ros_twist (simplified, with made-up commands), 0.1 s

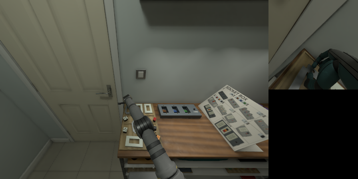R 685 216 19, 1 0 -100, 100 -7 1, 7, tips 15 25 91, 16 52 92, 5 37 55. Base. Camera 29 159 677, 82 0 -57, 0 -100 0

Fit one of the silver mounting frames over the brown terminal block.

twist: {linear: {x: -0.010, y: -0.019, z: 0.159}, angular: {x: 0.00, y: 0.00, z: 0.00}}
gripper: {position: 0.000}
thumb: {thumb_x: 0.000, thumb_y: 0.000, thumb_z: 0.000}
index: {index_x: -0.003, index_y: -0.007, index_z: -0.010}
middle: {middle_x: 0.000, middle_y: 0.000, middle_z: -0.015}
cmd_vel: {linear: {x: 0.000, y: 0.000}, angular: {z: 0.00}}
